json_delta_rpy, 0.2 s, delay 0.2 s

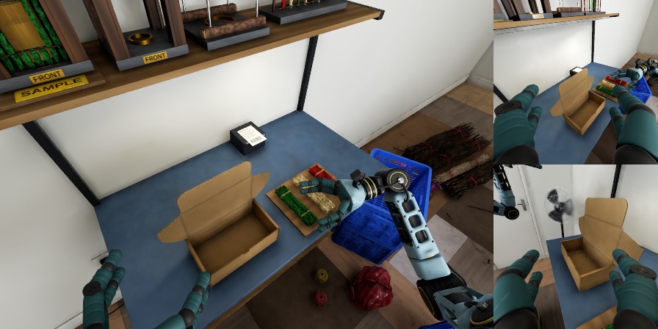R 452 -240 200, 37 91 -20, 92 -38 0, 104, tips 19 -60 132, 19 60 132, -19 60 132, -19 -60 132. L 419 148 411, 67 -68 -30, -73 -68 -10, 105, tips 19 60 131, 19 -61 131, -19 -61 131, -19 61 131. Base. Camera 271 112 743, 55 -40 -74, -58 -81 0

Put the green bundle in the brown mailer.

{"right": {"position": {"x": 9.7, "y": -5.8, "z": -10.0}, "rotation": {"roll": -3.1, "pitch": 3.3, "yaw": -7.1}, "grip": 0.64, "thumb": {"thumb_x": 0.0, "thumb_y": 6.1, "thumb_z": 0.8}, "index": {"index_x": 0.0, "index_y": -6.6, "index_z": 0.8}, "middle": {"middle_x": 0.0, "middle_y": -6.6, "middle_z": 0.8}, "ring": {"ring_x": 0.0, "ring_y": 6.6, "ring_z": 0.8}}, "left": {"position": {"x": 29.3, "y": 6.5, "z": -31.3}, "rotation": {"roll": 3.9, "pitch": 5.5, "yaw": -1.4}, "grip": 0.64, "thumb": {"thumb_x": 0.0, "thumb_y": -7.0, "thumb_z": -0.1}, "index": {"index_x": 0.0, "index_y": 6.9, "index_z": -0.1}, "middle": {"middle_x": 0.0, "middle_y": 6.9, "middle_z": -0.1}, "ring": {"ring_x": 0.0, "ring_y": -6.9, "ring_z": -0.1}}, "base": {"forward": 0.0, "left": 0.3, "turn_left": 0.0}}
